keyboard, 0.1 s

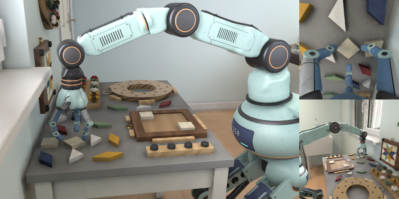R -232 406 870, -3 100 -1, -88 -2 48, 68, tips 0 -42 147, 36 21 147, -36 20 147. Base. Camera 443, 0 32 95, 100 -1 0

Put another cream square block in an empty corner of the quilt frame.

> d1 f3 s1
